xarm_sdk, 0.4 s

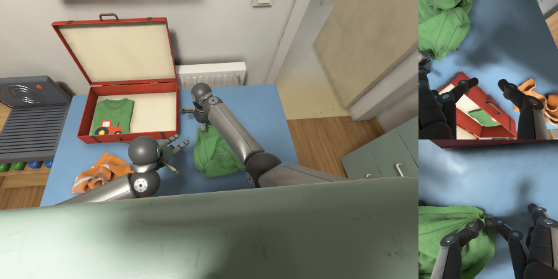R 572 -12 19, 2 1 -100, 100 -1 2, 1, tips 0 -16 144, 23 78 145, 0 3 146, -23 85 142. L 367 143 132, 25 0 -97, -69 70 -18, 36, tips 0 28 145, 23 -102 129, 0 -26 147, -23 -98 133. Base. Head -5 64. Camera 115 -4 794, 44 -4 -90, -8 -100 0
right.set_servo_cartesian([572.1, -11.9, 19.4, 178.8, -0.3, 89.7])
right.set_gripper_position(4)
right.move_thumb(0.0, -15.8, 144.4)
right.move_index(23.0, 77.5, 145.0)
right.move_middle(0.0, 2.6, 146.4)
right.move_ring(-23.0, 85.4, 142.3)
left.set_servo_cartesian([366.9, 143.2, 131.5, -169.4, 10.2, -133.8])
left.set_gripper_position(242)
left.move_thumb(0.0, 27.7, 144.8)
left.move_index(23.0, -102.5, 129.0)
left.move_middle(0.0, -25.9, 146.6)
left.move_ring(-23.0, -97.7, 133.4)
base.move(0.0, 0.0, 0.0)
head.move(-4.7, 63.9)

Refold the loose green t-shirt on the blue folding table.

right.set_servo_cartesian([572.8, -28.0, 46.2, 178.9, -0.2, 83.5])
right.set_gripper_position(0)
right.move_thumb(0.0, -1.7, 138.7)
right.move_index(23.0, 78.2, 145.1)
right.move_middle(0.0, -17.7, 134.7)
right.move_ring(-23.0, 89.5, 139.3)
left.set_servo_cartesian([368.6, 123.0, 124.7, -171.3, 7.2, -125.2])
left.set_gripper_position(244)
left.move_thumb(0.0, 27.8, 144.7)
left.move_index(23.0, -102.5, 128.9)
left.move_middle(0.0, -26.2, 146.6)
left.move_ring(-23.0, -102.3, 128.7)
base.move(0.0, 0.1, 0.0)
